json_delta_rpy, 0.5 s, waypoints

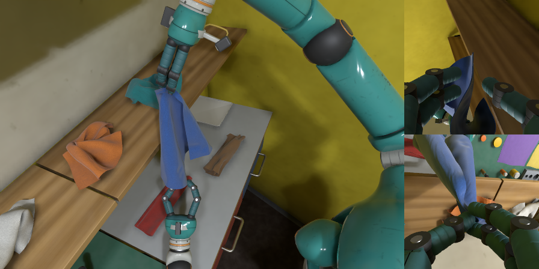R 521 -31 1388, 27 40 -87, -37 88 29, 0, tips 0 -5 144, 12 4 146, -12 -1 144. L 524 -8 1050, 36 -75 55, 90 43 1, 22, tips 0 20 146, 12 -19 146, -12 -19 146. Base. Camera 236 279 1659, 40 -58 -71, -86 -50 -7

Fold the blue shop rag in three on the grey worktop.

{"right": {"thumb": {"thumb_x": 0.0, "thumb_y": 12.6, "thumb_z": -6.6}, "index": {"index_x": 0.0, "index_y": -10.3, "index_z": -4.5}, "middle": {"middle_x": 0.0, "middle_y": -6.7, "middle_z": -3.6}}, "left": {"position": {"x": 14.3, "y": -27.0, "z": 18.0}, "rotation": {"roll": -2.3, "pitch": -1.2, "yaw": 0.0}, "grip": 0.19, "thumb": {"thumb_x": 0.0, "thumb_y": 0.3, "thumb_z": 0.4}, "index": {"index_x": 0.0, "index_y": -0.2, "index_z": 0.1}, "middle": {"middle_x": 0.0, "middle_y": -1.6, "middle_z": 0.2}}, "base": {"forward": 0.0, "left": 0.1, "turn_left": 0.0}}
